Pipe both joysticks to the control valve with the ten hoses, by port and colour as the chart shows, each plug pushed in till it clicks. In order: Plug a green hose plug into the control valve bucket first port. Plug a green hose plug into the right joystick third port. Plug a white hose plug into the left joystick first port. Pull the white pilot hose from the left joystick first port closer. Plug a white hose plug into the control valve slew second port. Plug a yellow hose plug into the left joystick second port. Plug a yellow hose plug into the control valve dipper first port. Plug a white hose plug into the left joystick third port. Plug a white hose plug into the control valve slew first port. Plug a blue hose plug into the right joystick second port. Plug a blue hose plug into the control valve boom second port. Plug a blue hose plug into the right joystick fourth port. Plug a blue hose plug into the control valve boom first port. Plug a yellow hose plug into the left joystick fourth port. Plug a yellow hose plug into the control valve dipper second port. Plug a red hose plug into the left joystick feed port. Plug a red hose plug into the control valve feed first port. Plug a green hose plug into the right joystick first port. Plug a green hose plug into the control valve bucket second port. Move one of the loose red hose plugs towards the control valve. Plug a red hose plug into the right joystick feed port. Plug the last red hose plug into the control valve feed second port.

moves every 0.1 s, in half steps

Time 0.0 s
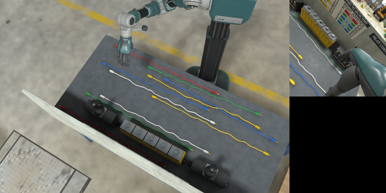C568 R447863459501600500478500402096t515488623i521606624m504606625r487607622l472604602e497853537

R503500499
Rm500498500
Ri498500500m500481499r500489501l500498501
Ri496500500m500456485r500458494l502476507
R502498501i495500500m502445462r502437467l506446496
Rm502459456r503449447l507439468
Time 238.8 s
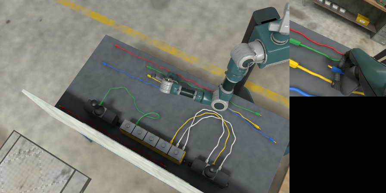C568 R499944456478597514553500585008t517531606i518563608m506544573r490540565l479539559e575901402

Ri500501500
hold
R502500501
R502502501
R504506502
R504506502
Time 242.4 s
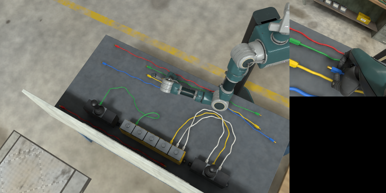C568 R499944456477597512553502585005t518531606i519560608m506544572r490540564l478540558e576901402

Rt500497500
Rt500498500i499503500m500500501r500500501l500500501
hold
Rm500500502r500500502
Rt500501500
Rl501499501
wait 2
Rt500505500i501495499
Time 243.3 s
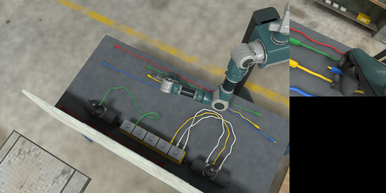C568 R499944456477597512553502585009t518530606i518564608m506543574r490540566l479539560e576901402

Ri501495500
Ri501495500
Ri500495500
Rt500502498i500496498r500500499
Rt500503498i500496498m500500499r500500498l500500499
Ri501495498m500500498l500501498
Ri501496498r500501498
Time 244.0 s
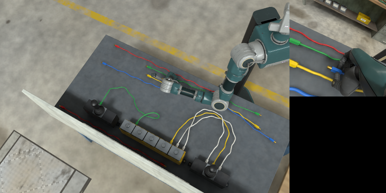C568 R499944456477597512553502585003t518533606i518558608m506543573r490540565l479539559e576901402

R503500499m500500498
Rl500500499
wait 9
Rt500502499i500498499
Rt500499500i500499500
Ri500501500
Rt500498500i500502500
Rt500497500i500503500
Rt500497500i500503500
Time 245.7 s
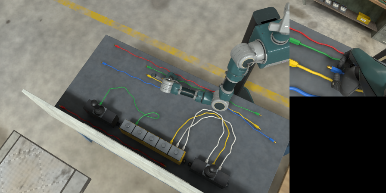C568 R499944455477597512553502585006t518531606i519561608m507544571r490541563l478540557e576901402

Ri500503500
Rm500500502r500500501l500500501
Ri499501500r500500502
Rt499500501m500500502l500500502
hold
Rm500500501r500499501
Rl501499501
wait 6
Rt500505500i501495500
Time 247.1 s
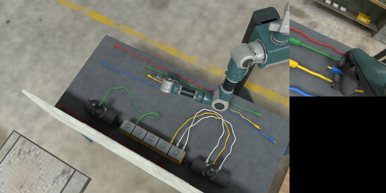C568 R499944455477597512553502585008t518530607i518563608m507543574r490540566l479539560e576901402

R502502501
Ri501495500
Rt500500499i500499500
Rt500508495i501491495m500500499r500501498l500501498
Rt502518490i504483489m500500497r500500497l500500497
Rt503524485i505478484r500500497
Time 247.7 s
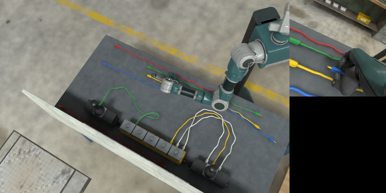C568 R499944455477596512553502585001t518534606i519557607m507543572r490540564l479539558e576901402

Rt503523486i505479486m500500497r500500497l501500497
Ri505479486m500500497r500500497
Rt503523485i505478485m500500497r500500497l501501498
Rm500500497r500500497l500500498
hold
Rt502523484m500500497r500501497l500500498
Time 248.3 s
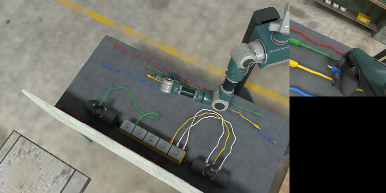C568 R499944455477596512553502585000t519535606i518557607m507543567r491540559l479539554e576901402

hold
Rm500500497l500501498
Rm500501498r499501499
hold
hold
R502496501m500501499r500501499l500501499
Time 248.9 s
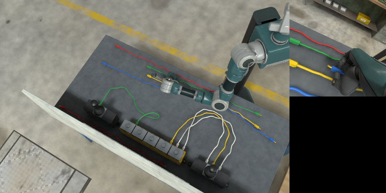C568 R499944455477596512553502585001t519535606i518558607m507544563r490541557l479540552e576901402

R502486501500498500500
R500470500501492498500
R500456500503486499500
R496444500503480499500
R492440499503476499500
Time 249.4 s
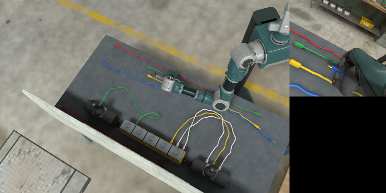C568 R498937455477597511546501589001t519536606i518558608m507545562r490542556l478541551e577901402

R484442496505474498500
R478444495505472498500
R468448493504472500500
R463454491504474500500
R461460490504478500500
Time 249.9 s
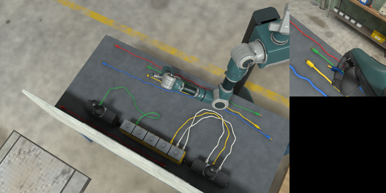C568 R491922453476597509521496598001t519536606i518558608m507545562r490542556l478541551e575901404

R466466492503482499500e474498515
R481480494500488500500
R494492498
hold
hold
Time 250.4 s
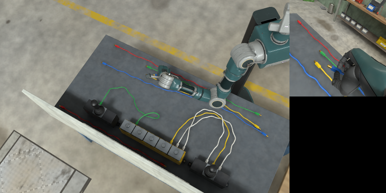C568 R486917452475597508512495599001t519536606i518558608m507545562r490542556l478541551e571901406

hold
B496498504
B488493510
B479487518
Rt502522485i505477483r500501500 B471482525
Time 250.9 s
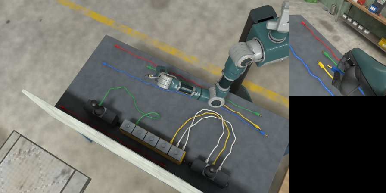C568 R481917451475597507509495600001t519536606i518558608m507545562r490542556l478541551e569901408

B463478532
B457473538
B452469543
B448466547
B444465550
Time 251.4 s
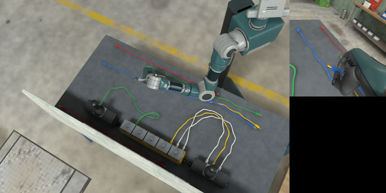C568 R461917447474597503493495600001t519536606i519558608m507545562r490543556l478541551e555901418

B442463552
B441462553
B441462553
B443463551
B446465549
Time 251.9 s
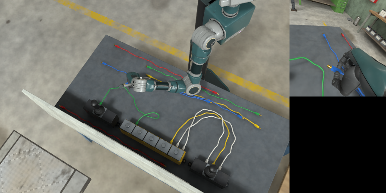C568 R437917439474597498474495597001t519536606i519558608m507545562r490543556l478541551e536901428

B450467545
B454471541
B460475535
B467480529
B475485523
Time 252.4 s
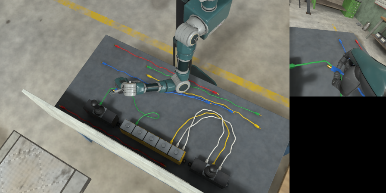C568 R421917430475597494462495592001t519536606i519558608m507545562r490543556l478541551e520901433

B483490516
B491495508
hold
hold
hold
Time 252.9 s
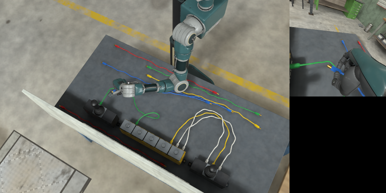C568 R420917429475597494460495591001t519536606i519558608m507545562r490543556l478541551e517901433

hold
hold
hold
hold
R500500500500498500500
R493506497502492501500
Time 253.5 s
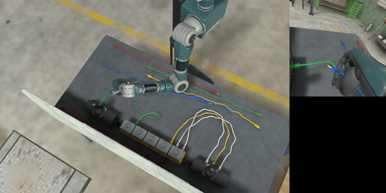C568 R420917429475597494460495591001t519536606i519558608m507545562r490543556l478541551e516901433

R484514496506484502500
R481518494508476506500
R481520494508470506500
R482520492508468506500
R482520490508468508500
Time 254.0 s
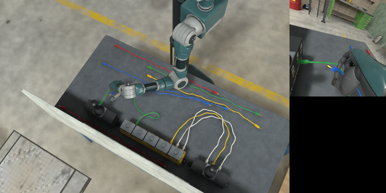C568 R414922426472596494441488580001t519536606i519558608m507545562r490543556l478541551e516904441

R484520491508468508500
R487520490508468508500
R489522491507468509500
R489524489507468509500
R489522489505472509500
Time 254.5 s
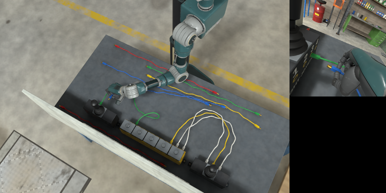C568 R410928424468594492422478558001t519536606i519558608m507545562r490543556l478541551e518906452

R492520488503478508500
R499514493500488504500i505477482
hold
R501498503500498500500
hold
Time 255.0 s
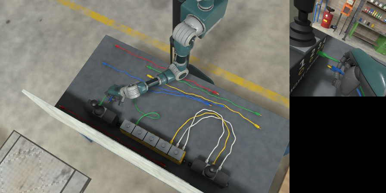C568 R409931422465593490417474549001t519536606i519558608m507545562r490543556l478541551e518907456

hold
R495500487503498499500
R486502472503496497500
R480502465503498497500e464494478
R480504465
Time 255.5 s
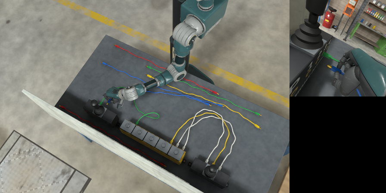C568 R406932417467594492415475547001t519536606i519558608m507545562r490543556l478541551e513906454

R484500471
R490498478
R494498484
R495498487
R496498490
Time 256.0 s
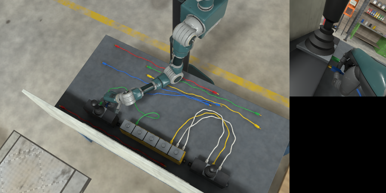C568 R403932411467594492416475547001t519536606i519558608m507545562r490543556l478541551e509905449

R497498492
R496498494
R498498495
hold
hold
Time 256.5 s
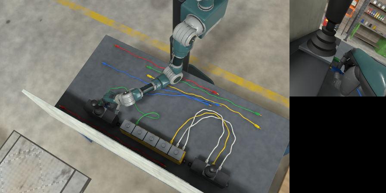C568 R402932411467594492416475547001t518536606i518558608m507545562r490543556l478541551e509905449

R497498492500504500500
R495498487500510500500
R494496484499514502500
R494496484499516502500
R492494484500514500500
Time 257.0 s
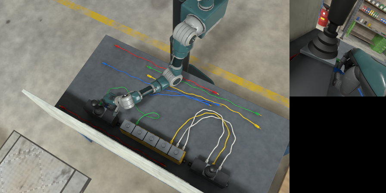C568 R402932410466594495420474554001t517535606i518558608m507545562r490543556l478541551e507903444

R493494482500512500500
R494494484501510498500
R495494485503506497500
R495494487503504499500t508522486i506477480
Rt507522485i505477482
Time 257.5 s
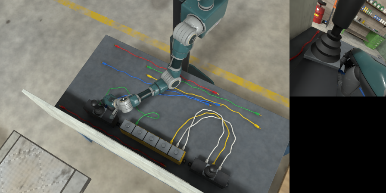C568 R401932408468595500425474561001t514536606i518558609m507545562r490543556l478541551e505901439

hold
hold
R501496498499490502500t504515491i503484490
R503498503497480501500t501504498i501496498
R503498508497474503500t500499500i500501500
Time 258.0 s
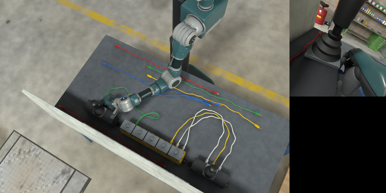C568 R401932408467594498422474557001t514536606i519558609m507545562r490543556l478541551e506902441

R504500510497476503500t499498500
R504502510499486502500t499497500i499502500
R505502509t499497501i499502500
R506500507t500493500i499508499m500499503r500499502l500499501
R508498506t502492501m500499506r500500504l501498505
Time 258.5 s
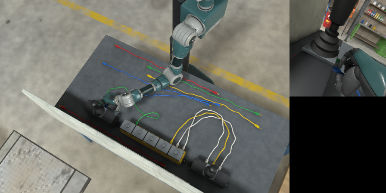C568 R402932409467594492416474547008t514531606i518562609m507545563r490543556l478541551e508904447

R510488508t503496500i500505499r500499504l500499504
R511476511i500501500m500500506r500497504l500499503
R515460515m500500506r500498504l500500502
R525450519498498499500t501501500r500498504
R540452519499490497500r500500502l501500502
